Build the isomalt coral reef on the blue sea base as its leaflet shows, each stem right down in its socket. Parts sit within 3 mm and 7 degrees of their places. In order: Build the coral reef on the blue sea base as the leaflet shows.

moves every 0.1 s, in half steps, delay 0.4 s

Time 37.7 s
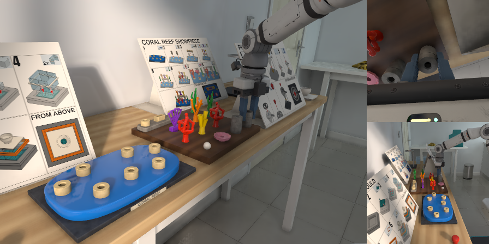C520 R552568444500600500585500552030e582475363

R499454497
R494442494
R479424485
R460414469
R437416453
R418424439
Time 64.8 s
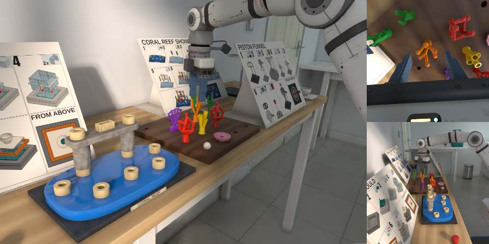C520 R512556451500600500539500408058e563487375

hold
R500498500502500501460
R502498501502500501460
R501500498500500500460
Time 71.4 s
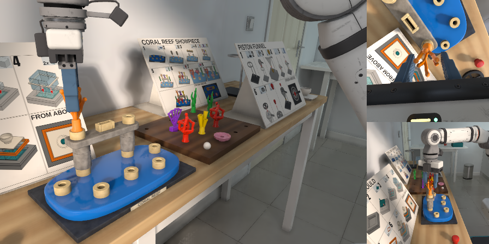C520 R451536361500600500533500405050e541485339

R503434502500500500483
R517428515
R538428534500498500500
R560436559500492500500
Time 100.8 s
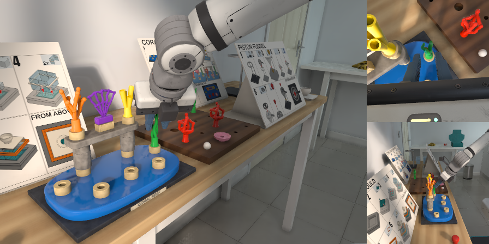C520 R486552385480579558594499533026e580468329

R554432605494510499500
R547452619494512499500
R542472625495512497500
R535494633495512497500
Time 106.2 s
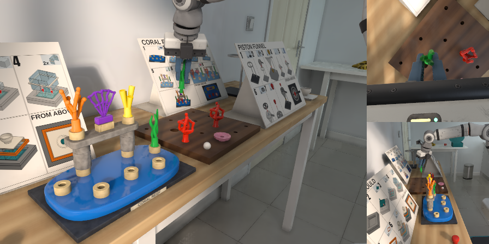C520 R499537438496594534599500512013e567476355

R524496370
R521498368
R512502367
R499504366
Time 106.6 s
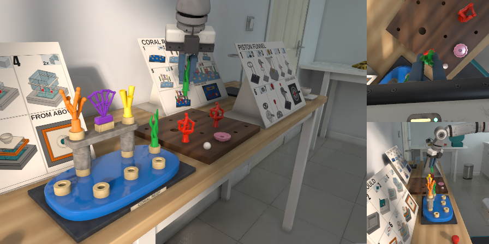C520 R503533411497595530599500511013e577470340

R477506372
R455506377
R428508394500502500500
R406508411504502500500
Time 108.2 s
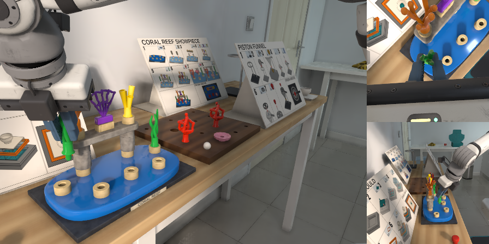C520 R452547347496587549600499509013e547480323

hold
hold
R499502502501500498500
R500506504501502498500
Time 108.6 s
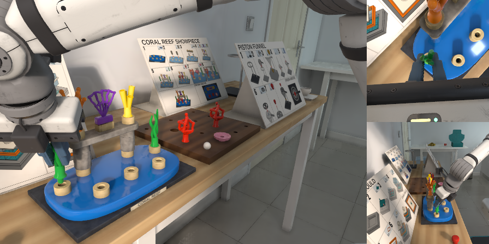C520 R449556347496587549600500509013e541483322

R500508504501502498500
R501508503
R500508500
R500510500
R500510500
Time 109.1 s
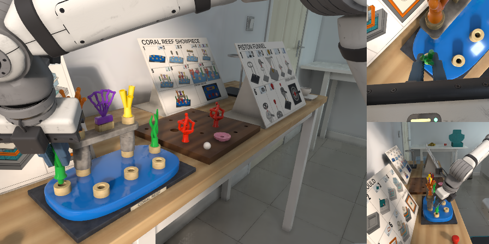C520 R449557347496587550600499509013e541484322

R500510500
R500510500
R500510500
hold
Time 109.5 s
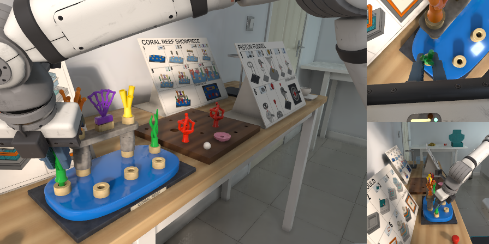C520 R449558347497587550600499508013e540484322

R500504500
hold
hold
R500502500500500500515
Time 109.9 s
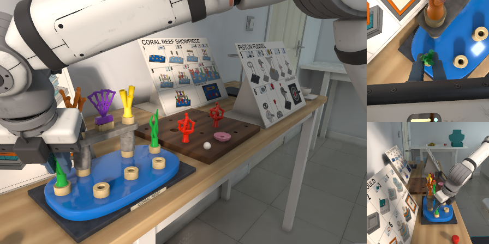C520 R449560348497587550600499508013e540485322

R500500500
hold
hold
R500498500
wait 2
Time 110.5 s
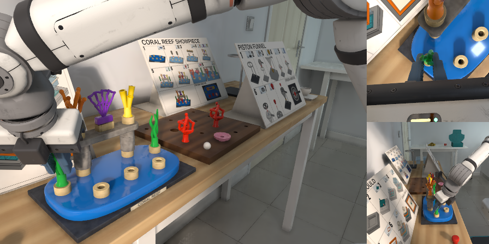C520 R449560348497586550600499508019e540485322

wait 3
R502486492
R501470482
R501450471
R503438464500500500527
R509424466
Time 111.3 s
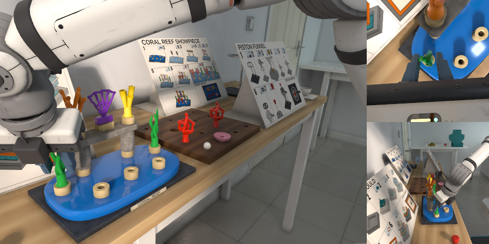C520 R449560348497586550600499508028e540485322

R520418475
R539414498498498499500
R558412523498494499500
R576420552498490499500
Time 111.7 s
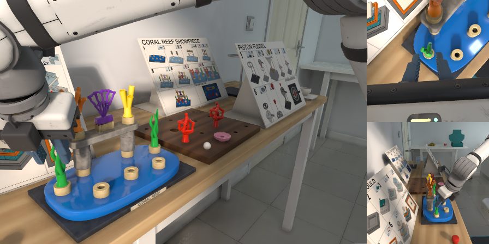C520 R449552342497586550600499508030e542483320

R583430568498488499500
R583444583496486500500
R584454590496484500500
R583464594497484498500
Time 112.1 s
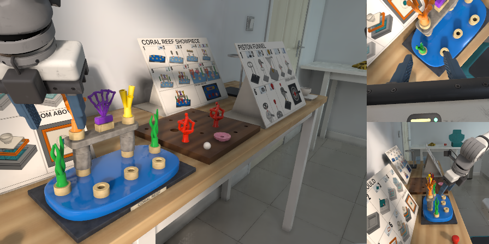C520 R456535341496587549599499510055e551478320

R580472597498486499500
R577484602497486498500
R576494606497484498500
R575502608497484498500
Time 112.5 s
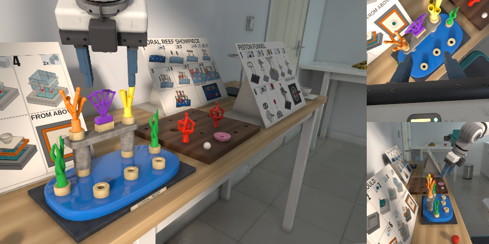C520 R473523357491588546598500520055e570470326

R574510605498484499500
R574516605498486499500
R578520603497486498500
R581524602497486498500
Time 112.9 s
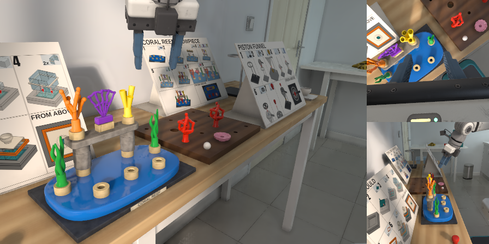C520 R488519377487590543595499531055e585467328

R583526599497484498500
R582530596498484496500
R582538593498486496500
R577552593499486497500
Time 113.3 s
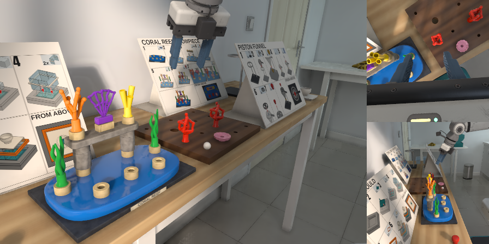C520 R504522399483591538591500541055e592467328

R568564589498488499500
R548578580499492497500
R525584567499494497500
R508572545
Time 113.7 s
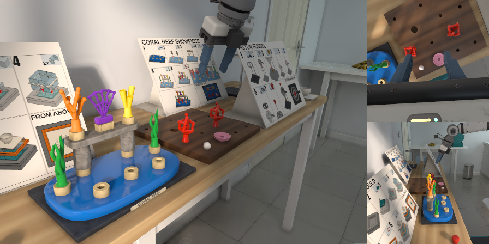C520 R520529418480592534586500551055e593467329

R499550525
R497524510
hold
hold
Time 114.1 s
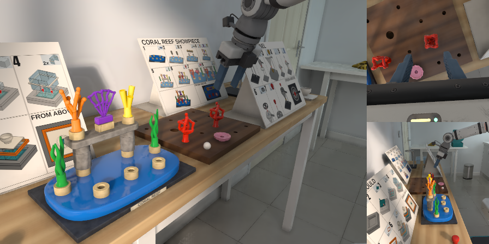C520 R530543434479593531582500557055e589468338

R498500499
hold
hold
R495516504
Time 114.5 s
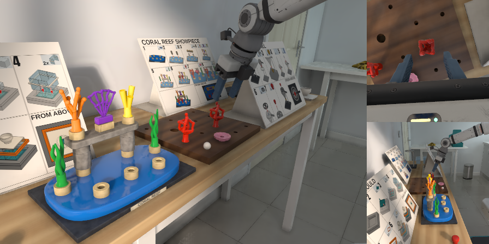C520 R530550437479593531582500557055e587468342

R490534508500502500500
R486552515
R487558518
R488552516
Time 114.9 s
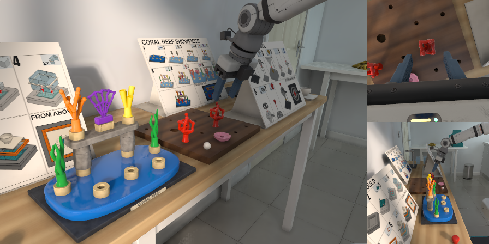C520 R530550437479593531582500557055e587469342

R491536511
R497516505
hold
hold
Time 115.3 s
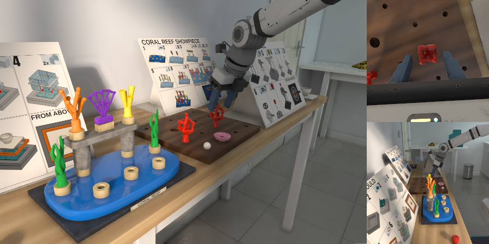C520 R528560440479593531582500557055e584470347

R500500500500500500460
R500500500500500500460
R500500500500500500460
R500500500500500500460
R500500500500500500462
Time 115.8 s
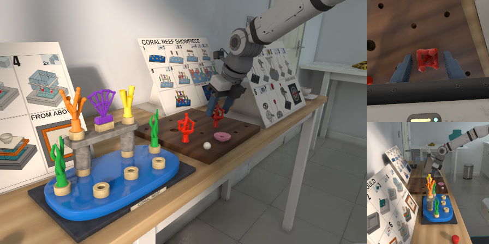C520 R527564441479593531582500557055e582471350

hold
hold
hold
R500486500
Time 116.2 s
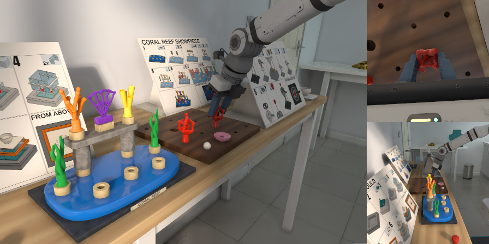C520 R527564441479593531582500557034e582471350

R500472500
R498454496
R495442490
R482424471
R467412450
R453412427
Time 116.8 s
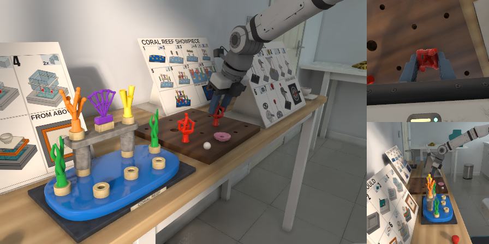C520 R527561441479593531582500557034e582471350

R444420415
R440432406499502502500
R438440402
R435450398
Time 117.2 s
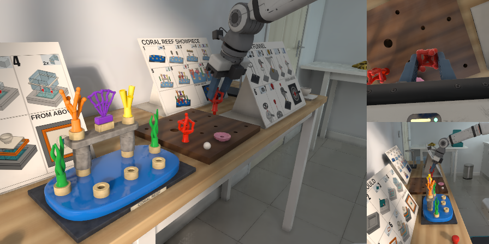C520 R523547436479593531582499557034e585469343

R433460394
R429474392498500499500
R429484390
R429496390497502501500
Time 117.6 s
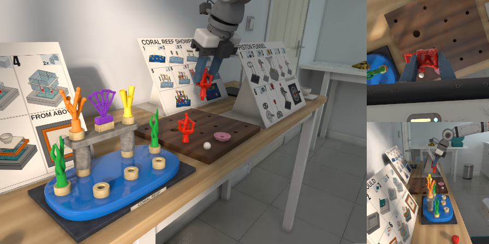C520 R512533418479592532583499556034e588467333

R429504390
R429516390
R429528392
R436550404
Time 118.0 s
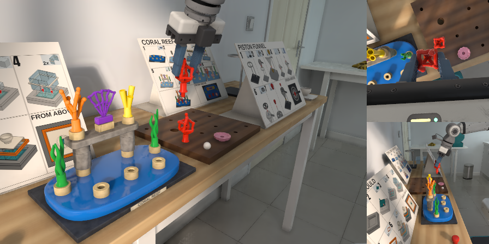C520 R498526396480593532583499555034e589467330

R448570420
R464592443
R478598463500502500500
R489582484
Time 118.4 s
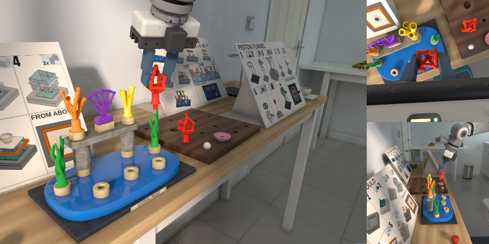C520 R484529374480593532584499554034e584467329

R495554492
R500524500
hold
hold
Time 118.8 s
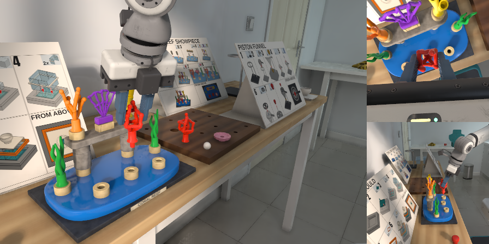C520 R476545362480592533584499554034e577469328

R500500500
hold
R500502500
R501506498499500502500
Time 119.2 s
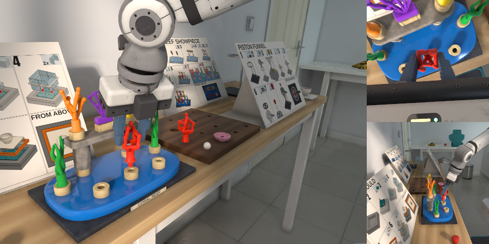C520 R476552361480593533584499554034e574469328

R503510499
R503512499
R500512500
R500512500
R500510500
R500510500
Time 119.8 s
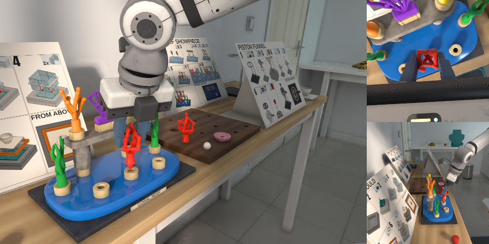C520 R476553361480593532584500554034e574469328

R500510500
R500512500
R501508498
hold
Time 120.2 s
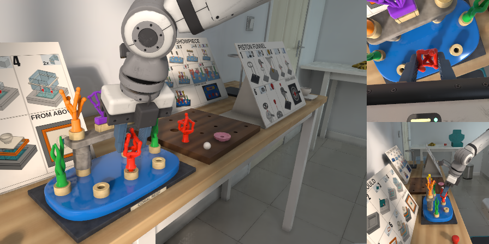C520 R476556361480593532584500554034e574469328

R500506500
hold
hold
R500504500498500499513
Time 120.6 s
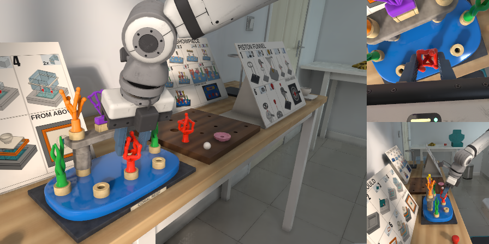C520 R476557361479592532584500554034e573469328

R500502500
R500500500
hold
hold
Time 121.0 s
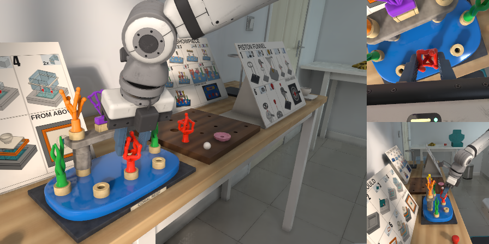C520 R476557361480592532584500554034e573469328

hold
hold
hold
R503488495
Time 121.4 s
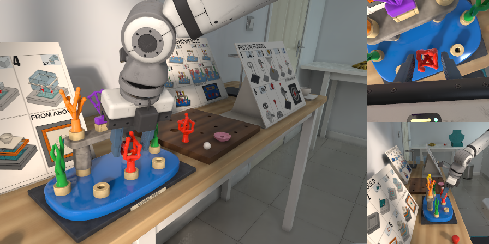C520 R476557361480593532584500554047e573469329

R506472490500500500508
R512450484
R516434484
R529420499
R540416519
R550420549
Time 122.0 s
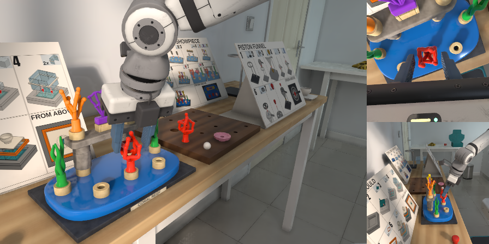C520 R477554360480593532584500554047e574469328

R557430572500498500500
R560446590
R560466599500498500500
R556498606501498498500
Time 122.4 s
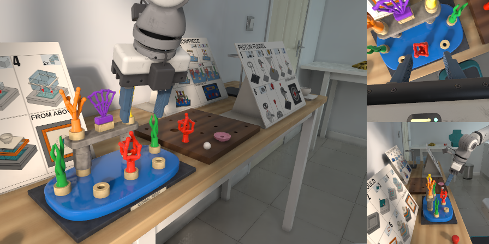C520 R483538361480593532584500554055e583467327

R555524607
R552548601501498498500
R546562595
R533574581
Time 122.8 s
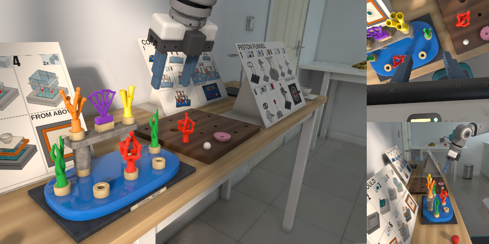C520 R495529379479593531583501555055e592467326

R518578567
R505566543
R497544524
R496520507502498501500
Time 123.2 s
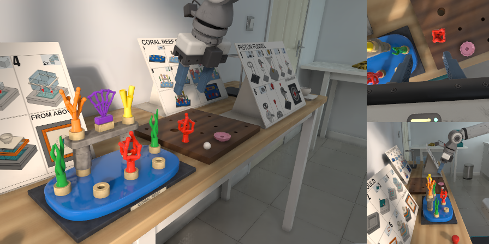C520 R505538399479593530583501556055e592467328

R499506502
hold
hold
hold
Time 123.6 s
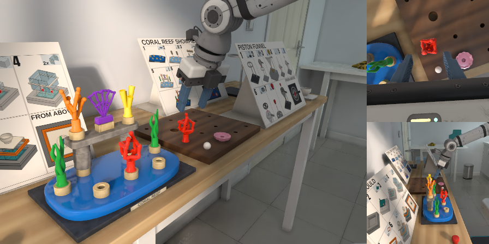C520 R506550407479593530583500556055e587467333

R498516503
R497534510
R492552516
R489556519
R490548517
R493534512
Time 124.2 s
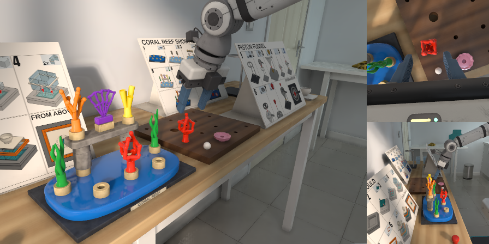C520 R505551407478593531582500557055e586467333

R497516505
hold
hold
R500500500501500498460
